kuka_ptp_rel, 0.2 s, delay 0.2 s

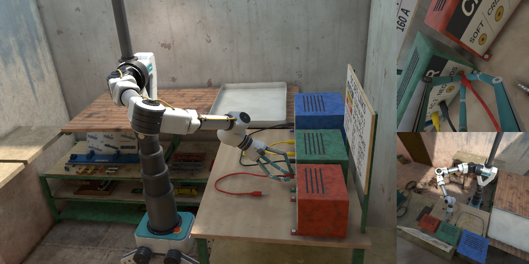R joints 94 57 -112 104 -143 42 72, 685 -257 58, 75 6 -66, -66 -5 -75, 14, tips 0 -9 196, 12 10 199, -13 8 199. Torso joints 393. Base. Camera 723 -1508 867, -26 86 -43, 96 24 -11

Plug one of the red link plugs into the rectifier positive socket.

PTP_REL {A1 -0.33, A2 -0.38, A3 0.12, A4 -0.87, A5 0.00, A6 -0.56, A7 -0.07}
GRIP(32.3)
SET_thumb({thumb_x 0.0, thumb_y 1.6, thumb_z -0.7})
SET_middle({middle_x -2.7, middle_y -1.6, middle_z 0.9})
